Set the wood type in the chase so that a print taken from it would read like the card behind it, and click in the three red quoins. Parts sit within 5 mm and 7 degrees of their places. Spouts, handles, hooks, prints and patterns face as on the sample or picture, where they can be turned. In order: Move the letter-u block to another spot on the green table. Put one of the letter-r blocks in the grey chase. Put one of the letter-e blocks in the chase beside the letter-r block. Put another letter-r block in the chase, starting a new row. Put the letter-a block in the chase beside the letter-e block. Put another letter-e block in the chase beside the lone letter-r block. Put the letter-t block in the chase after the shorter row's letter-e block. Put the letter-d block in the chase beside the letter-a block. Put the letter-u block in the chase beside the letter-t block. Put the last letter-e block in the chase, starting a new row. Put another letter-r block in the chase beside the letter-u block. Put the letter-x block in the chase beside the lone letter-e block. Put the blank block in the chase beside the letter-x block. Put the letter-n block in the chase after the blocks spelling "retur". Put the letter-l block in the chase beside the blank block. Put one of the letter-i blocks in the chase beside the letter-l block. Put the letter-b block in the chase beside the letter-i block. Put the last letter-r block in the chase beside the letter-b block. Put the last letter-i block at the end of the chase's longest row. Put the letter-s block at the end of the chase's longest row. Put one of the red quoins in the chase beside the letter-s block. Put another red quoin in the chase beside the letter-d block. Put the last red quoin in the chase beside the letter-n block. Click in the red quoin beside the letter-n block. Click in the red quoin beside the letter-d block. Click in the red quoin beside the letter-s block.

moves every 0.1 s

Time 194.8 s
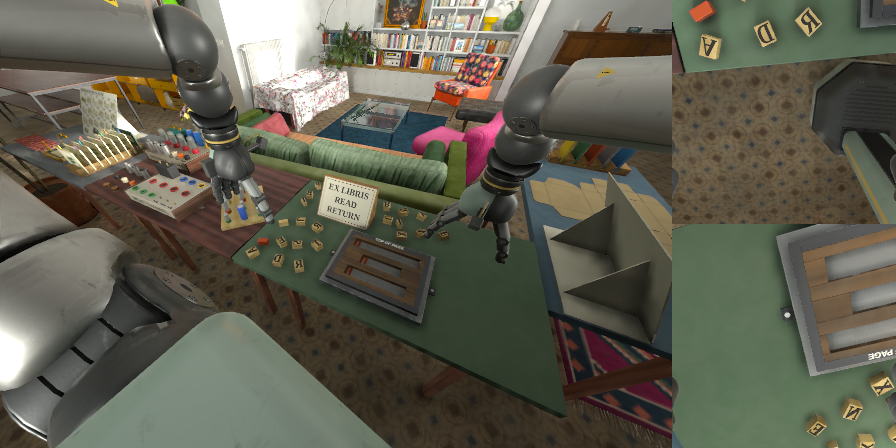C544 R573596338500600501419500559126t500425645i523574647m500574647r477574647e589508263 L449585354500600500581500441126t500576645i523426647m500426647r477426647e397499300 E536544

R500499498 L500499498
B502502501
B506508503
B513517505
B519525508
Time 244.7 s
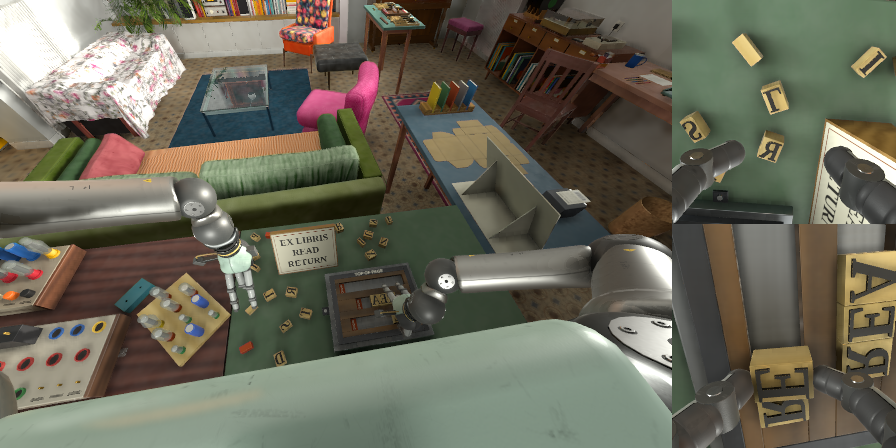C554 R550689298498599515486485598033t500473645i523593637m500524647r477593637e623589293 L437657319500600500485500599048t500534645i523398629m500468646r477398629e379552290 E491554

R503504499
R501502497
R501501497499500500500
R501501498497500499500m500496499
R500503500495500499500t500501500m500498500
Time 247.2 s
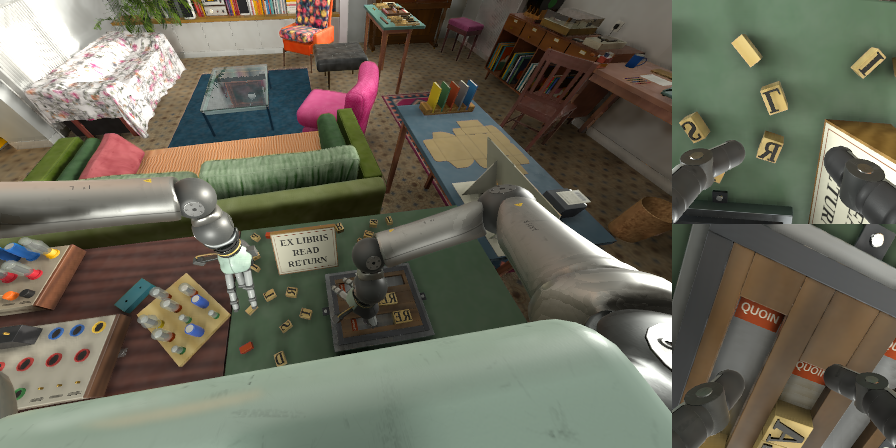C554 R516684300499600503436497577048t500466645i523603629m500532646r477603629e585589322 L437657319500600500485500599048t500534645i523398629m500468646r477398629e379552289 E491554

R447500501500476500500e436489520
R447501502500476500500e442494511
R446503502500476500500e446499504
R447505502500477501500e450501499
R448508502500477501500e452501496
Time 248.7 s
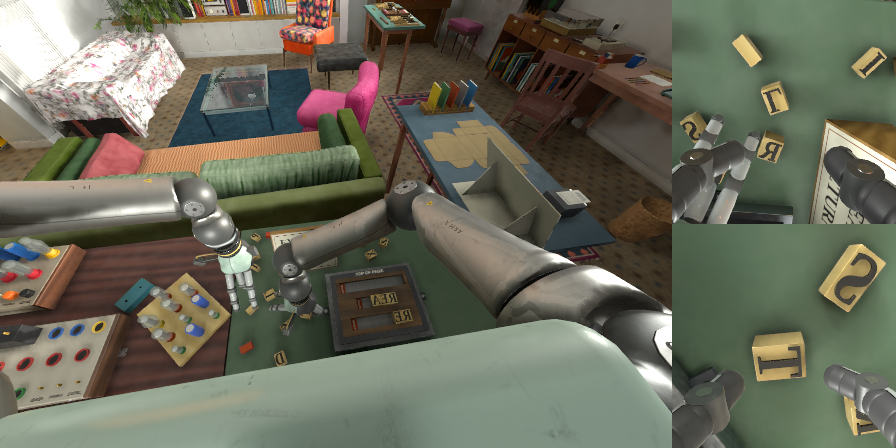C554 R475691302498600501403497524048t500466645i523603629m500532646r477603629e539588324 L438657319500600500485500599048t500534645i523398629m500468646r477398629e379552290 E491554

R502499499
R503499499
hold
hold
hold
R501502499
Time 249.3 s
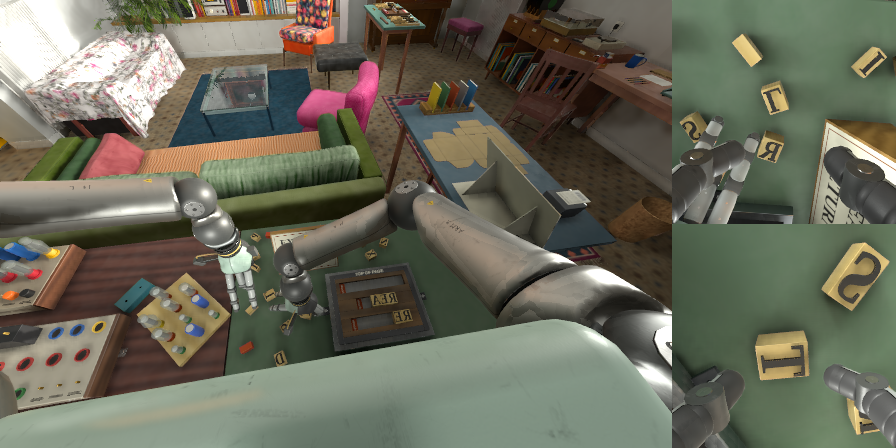C554 R475691302498600501403497524048t500466645i523603629m500532646r477603629e540588325 L438657319500600500485500599048t500534645i523398629m500468646r477398629e379552290 E491554

R501506499500499501500t500502500m500498500
R501512499t500506500m500495500
R501515500m500492500
R501513499t500506500m500495500
R501508499t500506500m500495500
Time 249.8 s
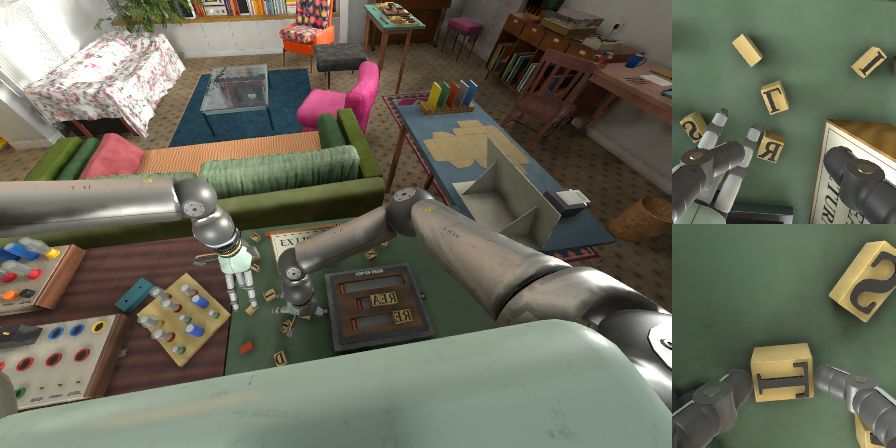C554 R475698302497600501403497524036t500472645i523603629m500526646r477603629e540591323 L438657319500600500485500599048t500534645i523398629m500468646r477398629e379552290 E491554

R501503499t500503500m500499500 L501500496
Rt500503499i500498502m500495499r500498502 L502502492500499500500
Ri500495504r500495504 L502506483500497500500
Rt500503499i500494505m500494499r500494505 L502509473500496500500
R501499499i500494505m500494499r500494505 L502511466500495500500
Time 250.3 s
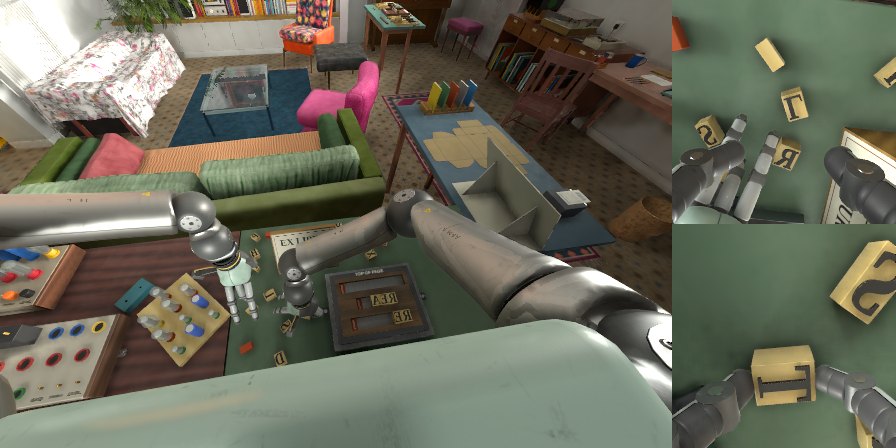C554 R475698302497600501403497524033t500474645i523598633m500525646r477598633e540592323 L438661310500600500481500598048t500534645i523398629m500468646r477398629e377554287 E491554

R501496499i500494504r500494504 L502512463499495500500
R501487499i500494504r500494504 L504514463499495500500
R502477499e500485507 L507515465500494500500e500512498
R504470500 L511516467500494500500
R508469499501503500500 L513517468499495500500
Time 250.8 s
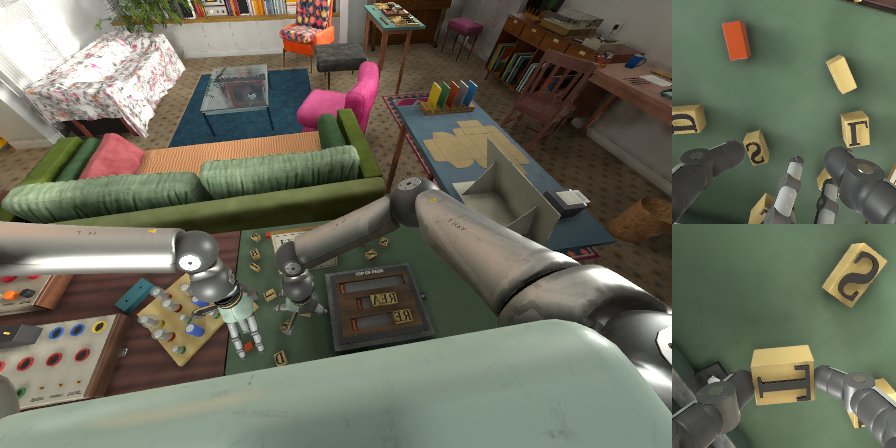C554 R476688302497600501403496524033t500474645i523592637m500525647r477592637e541587326 L441669292501600499470501595048t500534645i523398629m500468646r477398629e376562285 E491554

R520477497501510501500 L516519468499495500500
R535486496500517501500 L518519469500494500500
R548491495500524502500 L522520471500494500500
R557493495501528502500e556501501 L525522472499495500500
R560496494502529502500e558501497 L526524473499495500500
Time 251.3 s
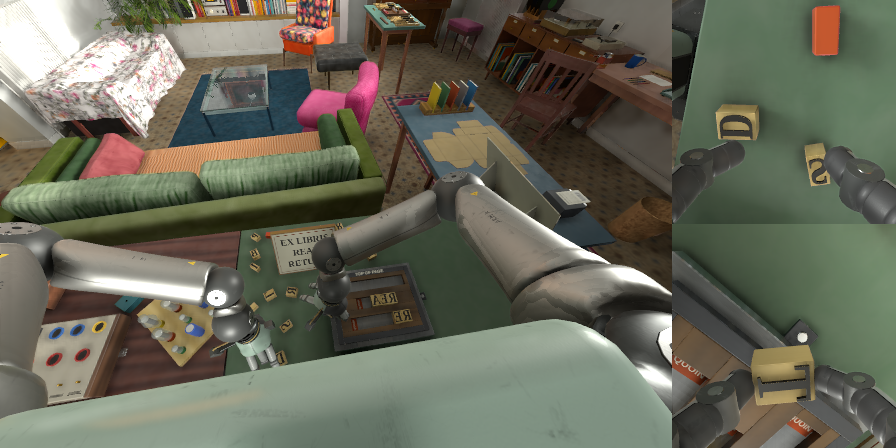C554 R499682300494600505421493561033t500474645i523592637m500525647r477591637e562585328 L452681276501600498460502592048t500534645i523398629m500468646r477398629e384576290 E491554

R559498493502529502500e558500493 L524525475500495500500
R557500493502529502500e558500488 L517522481500496500500
R556502494502529502500e558498482 L510517487
R556505494503529501500 L504511493
R554506494503528500500
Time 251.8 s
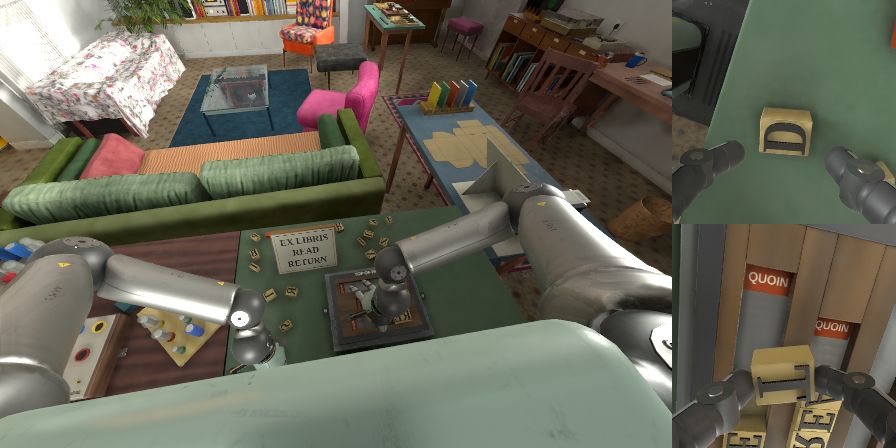C554 R531683298496599513465487593033t500474645i523591637m500525647r477591637e594585320 L459691268501600498456503590048t500534645i523398629m500468646r477398629e392588292 E491554

R545507494502523500500 L500501500
R532507496502516501500
R517505498501509500500
R505502499
R499500500 L499499499
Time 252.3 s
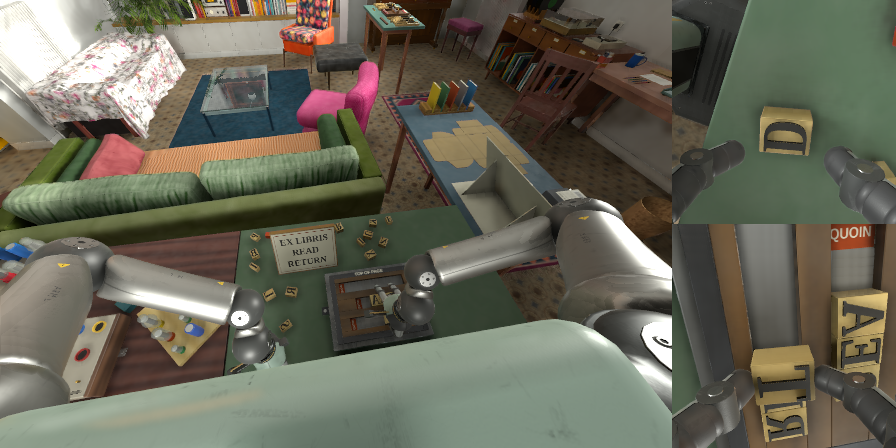C554 R543686297498599515486485598033t500474645i523591637m500525647r477591637e610585310 L459691269501600498456503590048t500534645i523398629m500468646r477398629e392589292 E491554

R499499499500500500500
hold
hold
hold
hold
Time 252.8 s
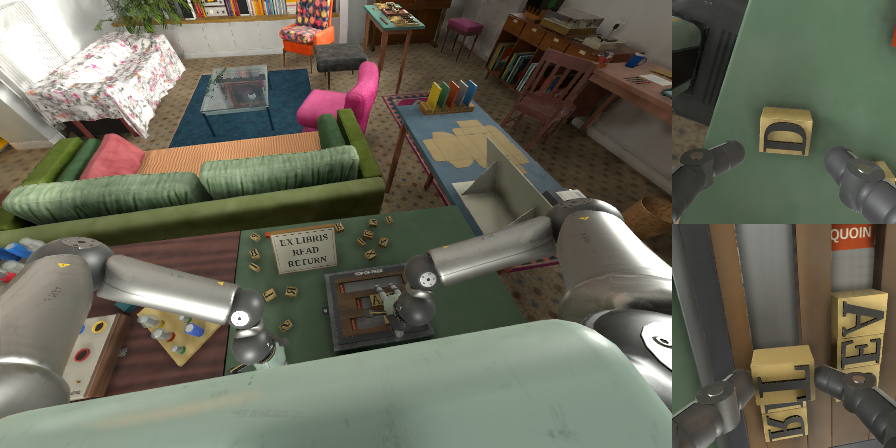C554 R543686297498599515486485598033t500474645i523591637m500525647r477591637e610584310 L459691268501600498456503590048t500534645i523398629m500468646r477398629e392588292 E491554

R498499499
hold
hold
R499500499
hold
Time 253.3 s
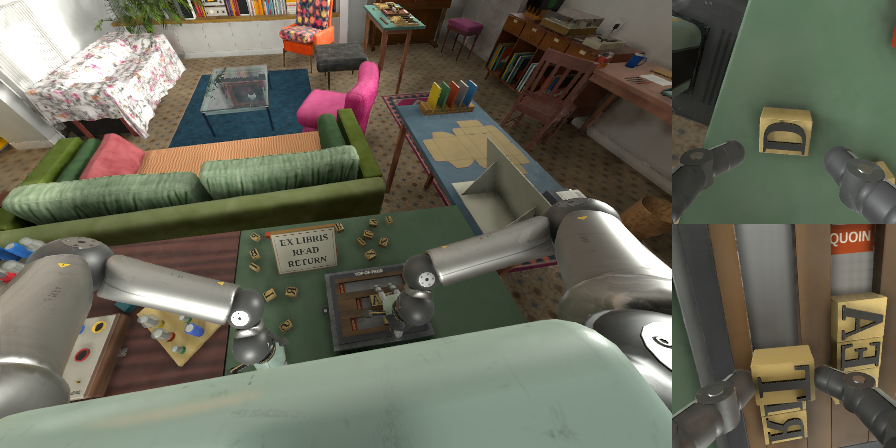C554 R542686296498599515486485598033t500474645i523591637m500525647r477591637e609585310 L459691268501600498456503590048t500534645i523398629m500468646r477398629e392588292 E491554

hold
R500505499501500500500 L500503499500499500500
R501510499502500500500e503503497 L500506499t500498500m500501500
R504510499e505500496 L500512499t500495500m500505500
R505507500 L500516499501500500500t500492500m500508500
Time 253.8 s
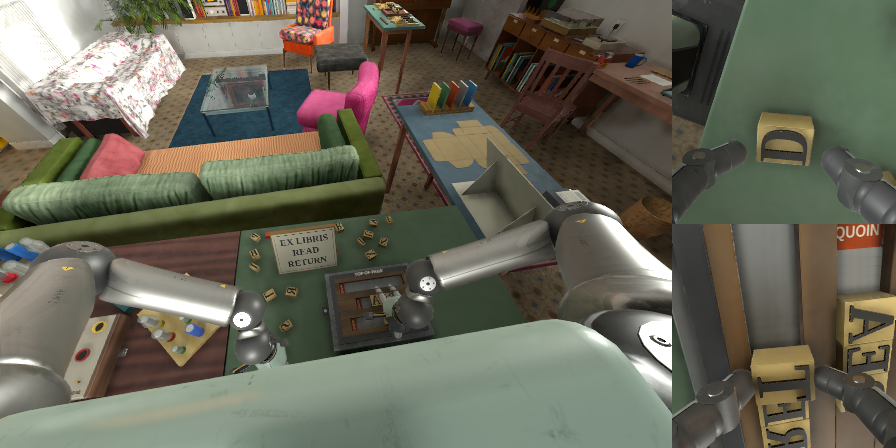C554 R543690297499599517486483598033t500474645i523591637m500525647r477591637e610586309 L459695268501600498455503589043t500531645i523398629m500471646r477398629e392590291 E491554

R504504498 L500514499t500495500m500505500
R501501497 L500508499t500495500m500505500
R500501498499500500500 L499503499t500495500m500504500
R500502499498500500500t500502500m500495499 L499501499t500498499i500501501m500503499r500501501
R500503500495500500500t500501500m500498500 Lt500498499i500504504m500504499r500504504
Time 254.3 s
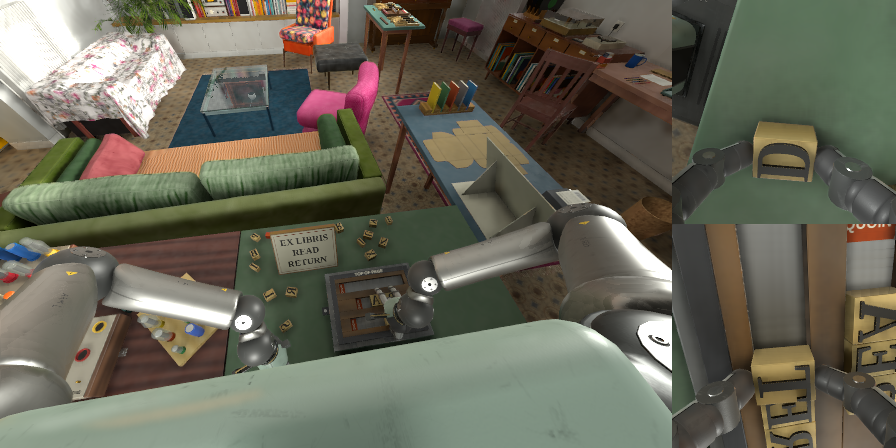C554 R544691296498599514486486598033t500474645i523591637m500525647r477591637e611586308 L459698268501600498455502589034t500527645i523398630m500475646r477398630e392592289 E491554

R500503501493500499500t500499500m500501500 Lt500497499i500505505m500506498r500505505
R500502502493500499500 L500499499i500506505m500506499r500506505
R500501501495500499500t500498500m500501500 L499497499i500503502r500503502
R500500500497500499500 L500487499
R500500500t500496500m500503500 L500477499i500503502r500503502e500487509
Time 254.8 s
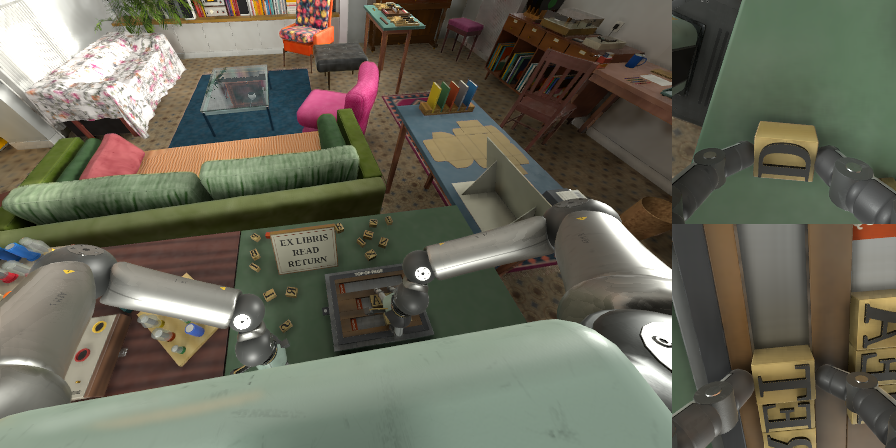C554 R544692297500600505486495599036t500473645i523591637m500526647r477591637e610585310 L459696268501600498456502590033t500527645i523404635m500476646r477404635e392591289 E491554

Rt500495500m500504500 L502471500i500505503r500505503
Ri500501499r500501499 L505470502
L513479507499502500500
R500499499t500497500 L522490512498503500500
R500495499t500499500 L529495517498504500500
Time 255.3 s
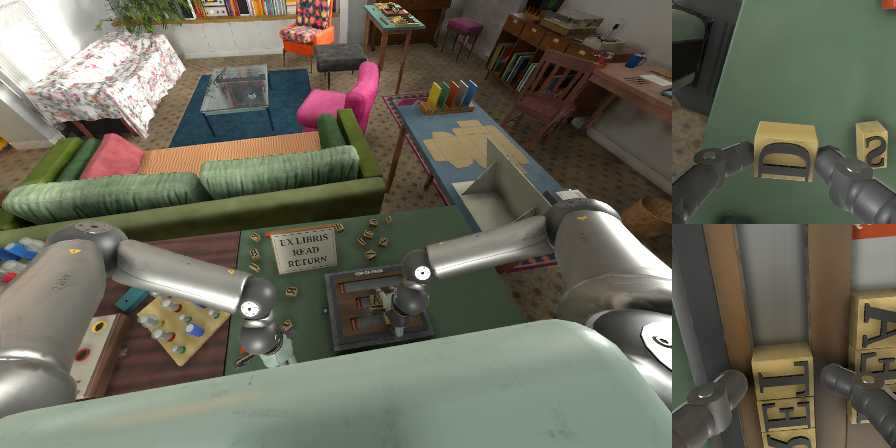C554 R544692297500600504486496599044t500468645i523592637m500530647r477592637e610585310 L464684272502600497458503591033t500527645i523409638m500476646r477409638e398585297 E491554

R500491499i500503498r500503498 L534495520498505499500
R500488502500499500500i500506496r500506496 L536494521499505499500
R499487507500497500500t500499500i500506496m500502500r500506496 L535495520499505499500
R497490521500491500500i500506496r500506496 L535496520498505499500e533494515
R495493537500486500500i500505496r500505496 L535498521498505499500
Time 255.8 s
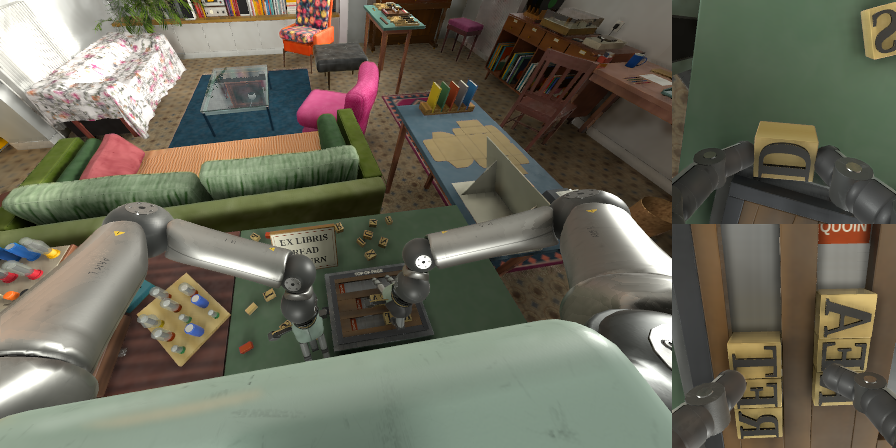C554 R543686304499600504476495597047t500467645i523600631m500532647r477600631e610581312 L485681284503600493467507594033t500527645i523409638m500476646r477409638e415584307 E491554

R494494550500481500500e492482513 L535499521499505499500
R493494557500478500500 L535499522499504499500
R493495559500478499500i500503497r500503497 L534500521499504499500
R493496558500478499500 L534501520499505499500
R492497559500477500500e479490516 L534502520498505499500
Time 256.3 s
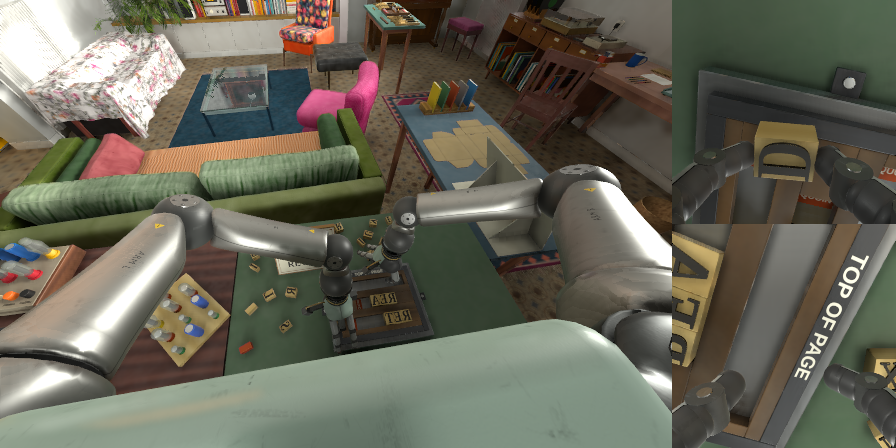C554 R540684332499600503443496582047t500467645i523600632m500532647r477600632e604573318 L503682295503599490475510596033t500527645i523409638m500476646r477409638e433583310 E491554

R492499559500477500500e475490517 L534503521498505499500
R493501560500477500500e470495517 L535504521499505499500
R493503559500477500500e467497516 L534504520499505500500
R493505558501478500500e460499517 L529503517499504500500
R493507556501479499500 L523502513500503499500
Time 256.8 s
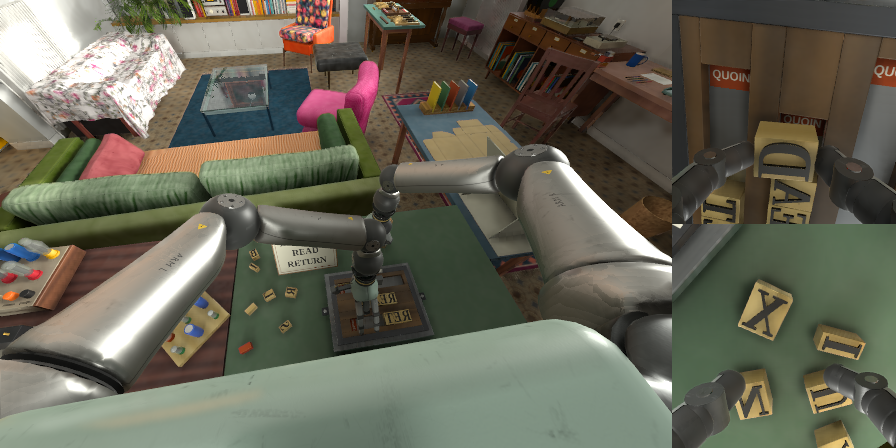C554 R536686366497600501414497550047t500467645i523600632m500532647r477600632e586570327 L521684306502599486484514598033t500527645i523409638m500476646r477409638e453583310 E491554

R494510545501482499500 L514502508500502499500
R495511531501487500500 L504501503
R498508517501493500500
R500504505 L500499498
hold
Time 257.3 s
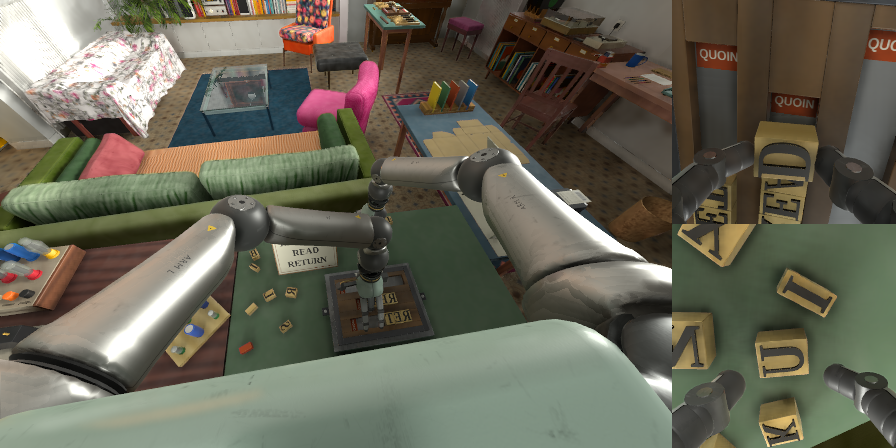C554 R535691381498600501405498531047t500467645i523600631m500532647r477600632e571574330 L526685308502599486486514598033t500527645i523409638m500476646r477409638e458583309 E491554

hold
hold
hold
hold
hold
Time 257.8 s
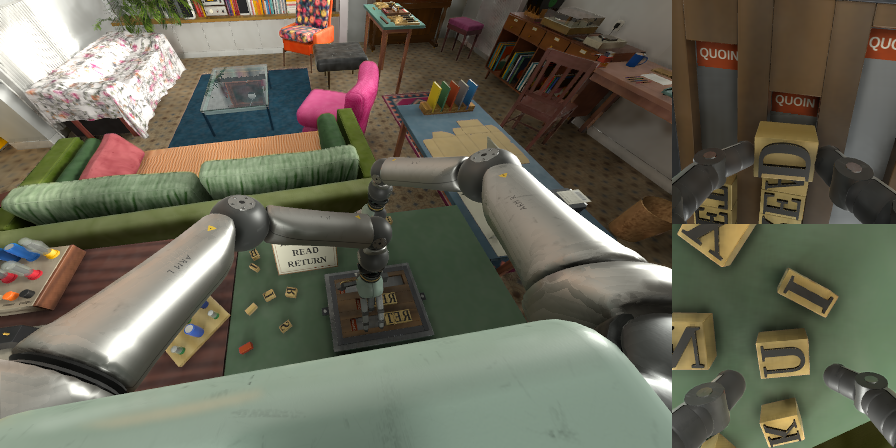C554 R535691381498600501405497532047t500467645i523600631m500532647r477600632e571574330 L526685308502599486486514598033t500527645i523409638m500476646r477409638e458583309 E491554

hold
R499498498
L499499499
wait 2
R499502498 L499504498
R499505498t500502500i500503498m500498500r500503498 L500509498
R499511498500499500500t500505500m500494500 L502509499
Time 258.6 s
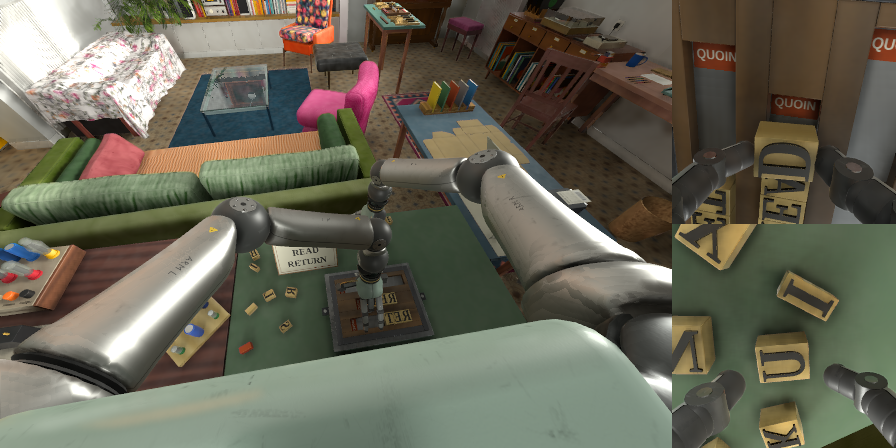C554 R535692381498600501405497532047t500467645i523601631m500532647r477601631e571575330 L526687308502599486486515598033t500527645i523409638m500476646r477409638e459584309 E491554

R499516499 L503507501
R500514498t500505500m500494500 L502504501
R500507498t500505500m500494500 L500502501
R499502499501500500500t500505500 L500501500501500500500
Rt500501500m500498499 L500501499502500501500t500497500m500504499
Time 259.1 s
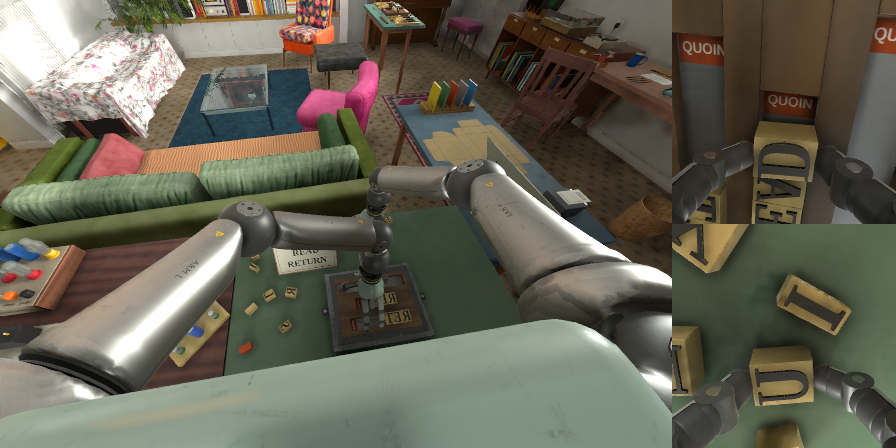C554 R535698381498600502405497531034t500473645i523602629m500524647r477602629e568579329 L527690309502599486486514598033t500527645i523409638m500476647r477409638e461585308 E491554

Rt500503499i500497503m500495498r500497503 L500503498505500501500t500499500m500502500
Ri500494505r500494505 L500504497507500501500t500501500m500499500
Rt500504499i500494505m500494498r500494505 L499503496507500501500
R500496498m500494499 L500501497506500501500t500502500
R500486498i500495503r500495503 Lm500499500
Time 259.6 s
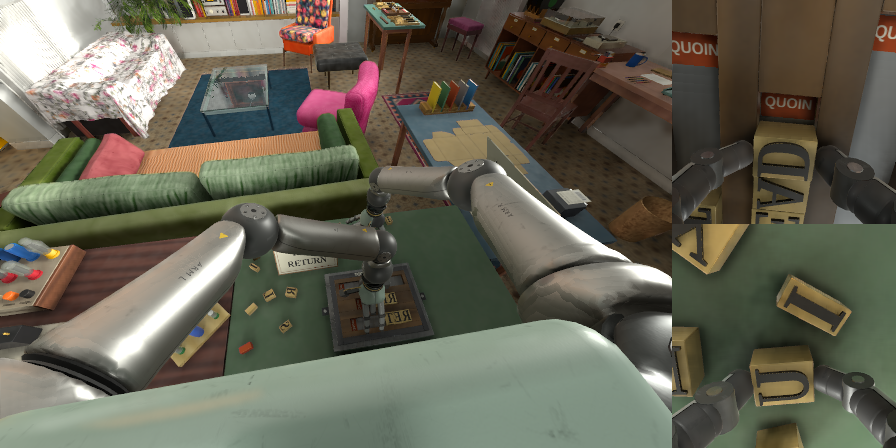C554 R535698381498600502405497531033t500473645i523597634m500524646r477597634e568579329 L527691308500600496486504599036t500527645i523409638m500474647r477409638e462585307 E491554

R500475499 Lt500504500m500497500
R499469499i500496503r500496503 Lt500505500
R499470498e507480504 Lt500505500
R500480498 Lt500504500
R499491499 Lt500502500
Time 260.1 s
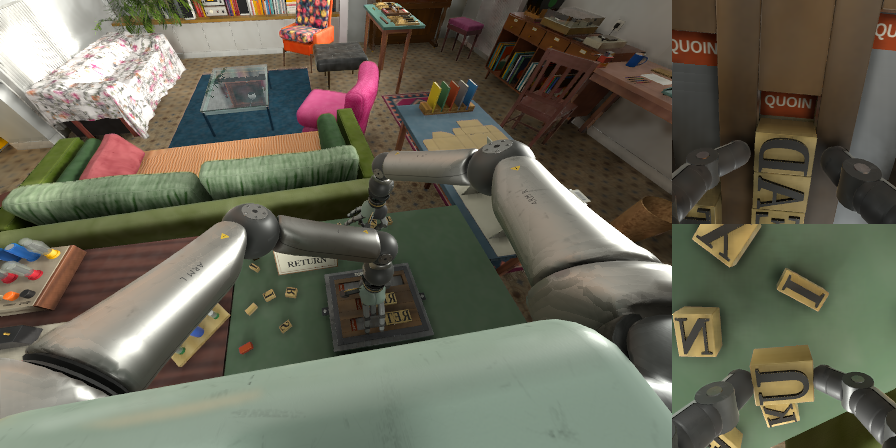C554 R535685381497600502405497531033t500473645i523592637m500524647r477592637e574570331 L528692308500600497486503599043t500532645i523409638m500472647r477409638e462586307 E491554

R499497499 L499496499t500499500i500497498m500498500r500497498
R499498498500499500500 L498491499t500499500
R500498490500494500500 L495488499500498500500i500493496r500493496
R500497480500488500500 L490488500500495500500t500501500i500493495m500498500r500493495
R500495465500477501500 L475490502500486500500i500494495r500494495
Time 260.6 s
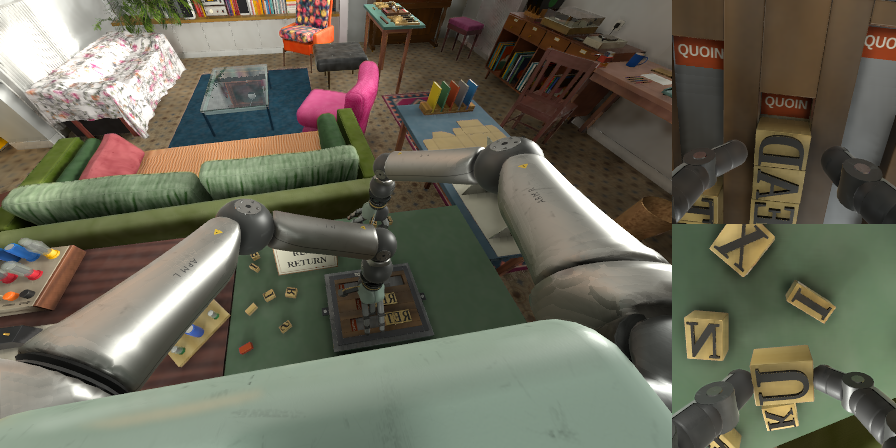C554 R535684377497600501402497522033t500473645i523592638m500524647r477592638e577568330 L525688308500600497482503598045t500532645i523401633m500470647r477401633e459584308 E491554

R500494451500468502500 L457491505500477500500i500497497r500497497
R499493444500463503500e527484494 L444493507500470500500
R498494442499462503500e522487494 L438494509500466500500i500493494r500493494
R499495441499461502500e521497492 L435496509500464500500
R500497442499461502500e516501493 L436499509500465500500i500496496r500496496
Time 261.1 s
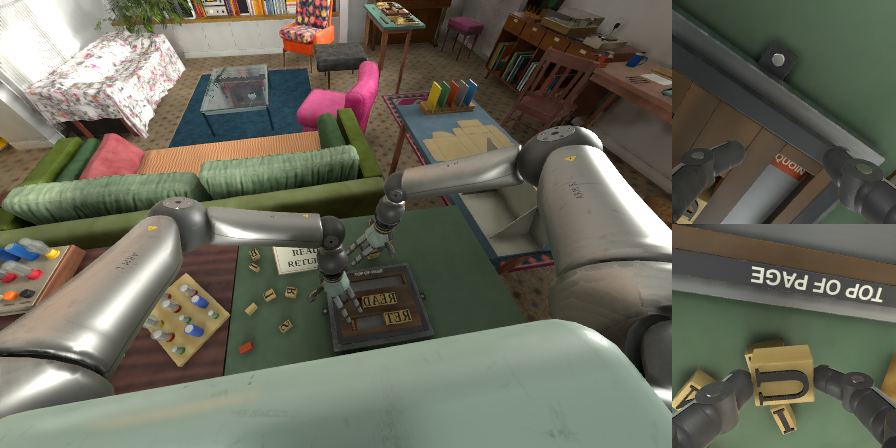C554 R535681351493600498408493462033t500473645i523592638m500524647r477592638e592562326 L500684313501600498437503578047t500533645i523400632m500469647r477400632e427584309 E491554

R500499442498461502500e514505493 L437503508500465500500
R500500444498461501500e509507495 L439505508500466500500
R500502443498461501500 L444509508500469500500
R499503442497461501500e499511499 L452513506500474500500
R499505444497462500500e495517500 L470513503501484501500
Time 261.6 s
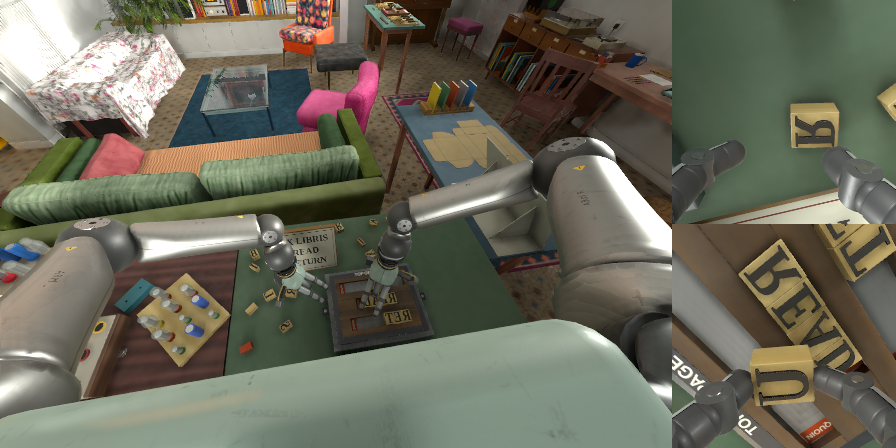C554 R535682317496599490466489407033t500473645i523592638m500524647r477592638e597565324 L465688319503600499402503521047t500533645i523398629m500469647r477398629e399586298 E491554

R500506446498464500500e488515503 L487509502501492501500
R501506455498470500500e484511505 L497504500
R500505468498478500500e487512503
R500503483499488500500e497511499 L500500499
R500501493e502508497
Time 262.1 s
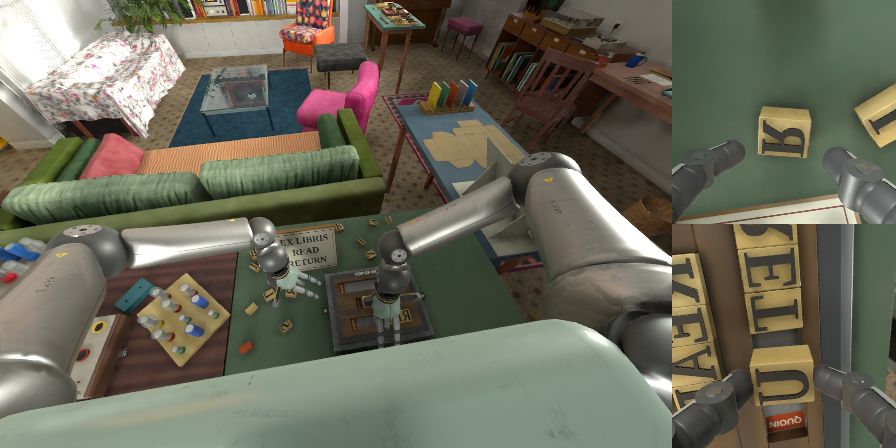C554 R535685296502599486514486402033t500473645i523592638m500524647r477592638e592573325 L462691319502600500401502514047t500533645i523398629m500469647r477398629e397587296 E491554

Re504503498
R500500499500500500500 L500499499
hold
hold
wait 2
R500499500 L501499499
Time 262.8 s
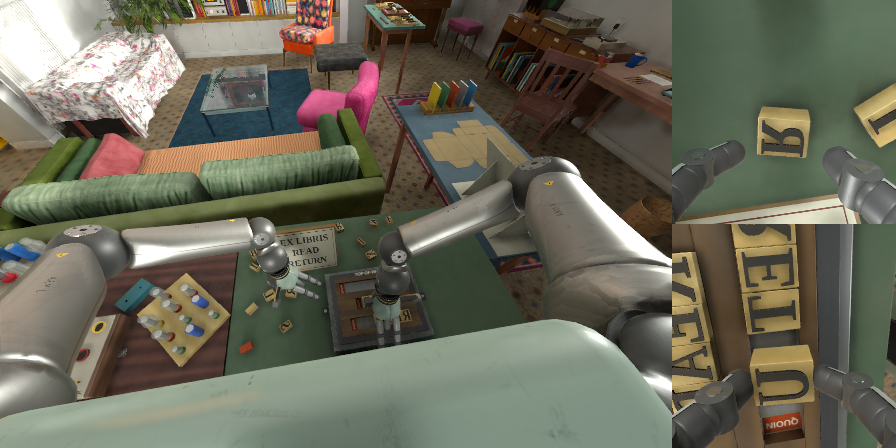C554 R535686296502599486514486402033t500473645i523592638m500524647r477592638e593574324 L462691319502600500401502514047t500533645i523398629m500469647r477398629e397587296 E491554

hold
hold
hold
R501505499
R502510499
R504510500
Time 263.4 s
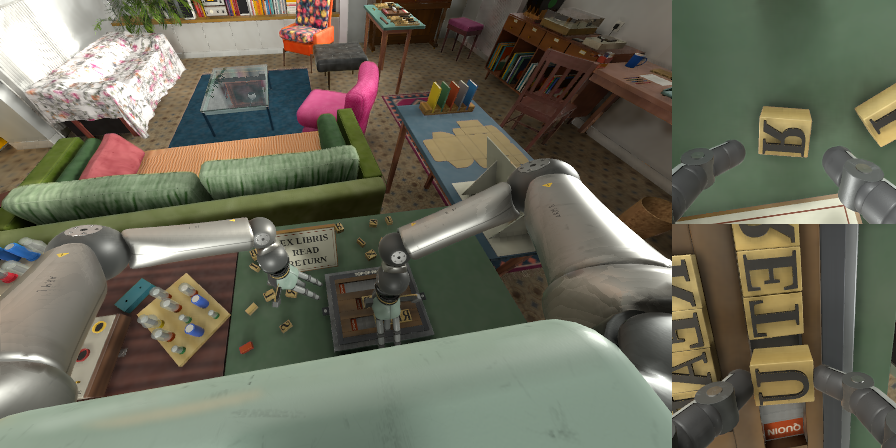C554 R535687296502599486514486402033t500473645i523592638m500524647r477592638e593575324 L462691319502600500401502514047t500533645i523398629m500469647r477398629e398587296 E491554

R504507500
R503504501
R501502501
R500501500501500500500
R499501499503500501500t500503500i500499500m500496499r500499500
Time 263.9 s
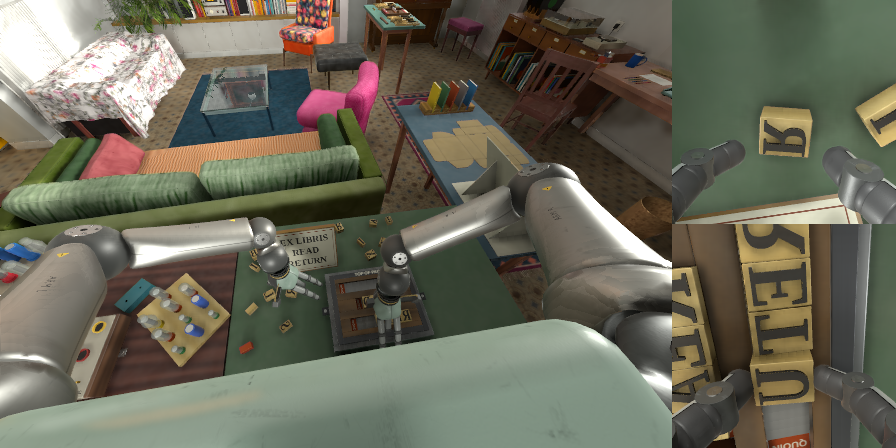C554 R537690297502599486514486402033t500473645i523592638m500524647r477592638e594576323 L462691319502600500401502514047t500533645i523398629m500469647r477398629e397587296 E491554

R500503498505500501500t500501500i500499500m500498500r500499500
R501505497507500501500t500499500i500501500m500500499r500501500
R501504497507500501500m500501500
R501501497506500501500t500498500e506508494
Rt500498500m500501500
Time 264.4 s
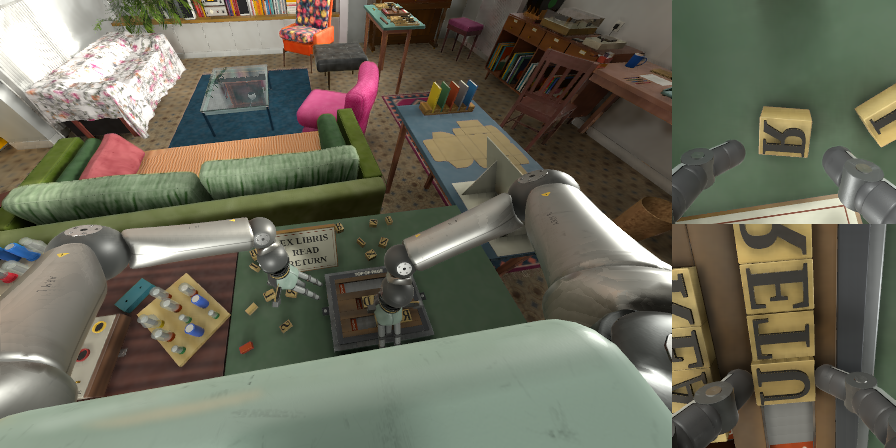C554 R537692296500600498514498401036t500473645i523593637m500526647r477593637e596580321 L462691319502600500401502514047t500533645i523398629m500469647r477398629e398587296 E491554

Rt500496500i500501499m500503500e504506495
Rt500495500i500502498r500499500
Rt500497500i500504497m500503500r500503498
Ri500508493r500505496
R500499499
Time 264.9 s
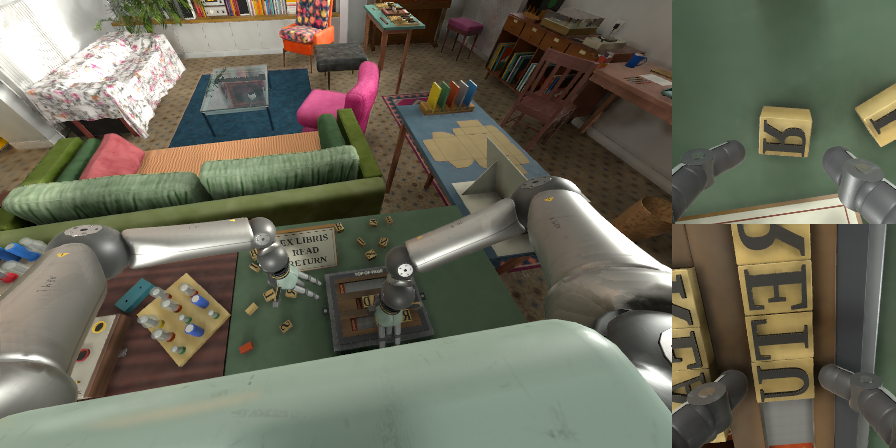C554 R537692296500600498514498401043t500469645i523594637m500529647r477594636e597581320 L462691320502600500401502514047t500533645i523398629m500469647r477398629e397587296 E491554

R500495499i500504497
R500491499i500506495r500503497
R500488499500501500500i500507494r500504496
R500488499500504500500t500499500i500504497m500502500r500505496
R499492499500513500500t500498500i500504496r500504497
